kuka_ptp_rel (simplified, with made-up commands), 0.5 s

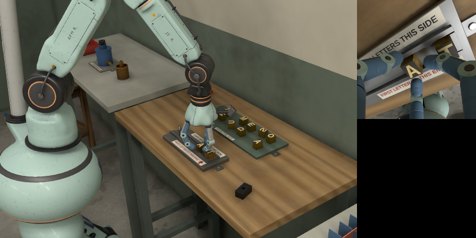R joints 37 23 117 11 35 108, 325 -247 40, -1 4 -100, -90 -45 -1, 34, tips 0 -28 146, 16 10 144, -24 14 147. Torso joints 269. Base. Camera -289 -1203 756, 43 76 -48, 85 -53 -8

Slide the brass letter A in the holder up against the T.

PTP_REL {A1 -1.01, A2 -0.84, A3 1.00, A4 -0.43, A5 -0.41, A6 -0.14}
GRIP(45.5)
SET_index({index_x 6.6, index_y 4.3, index_z 1.0})
